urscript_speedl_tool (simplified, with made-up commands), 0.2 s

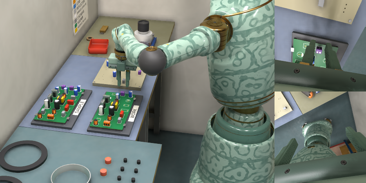R 173 652 2009, 0 100 0, 39 0 92, 110. L -48 908 1614, 0 100 0, 98 0 -19, 23. Base. Camera 953, 0 51 86, 100 -1 0

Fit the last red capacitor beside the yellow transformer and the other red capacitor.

right: speedl(in_tool([0.000, 0.000, 0.000, 0.00, 0.00, 0.00]), a=5)
right: rq_move(0)
left: speedl(in_tool([0.217, -0.019, -0.040, 0.00, 0.00, 0.00]), a=5)
left: rq_move(203)
set_base([0.000, 0.000, 0.00])
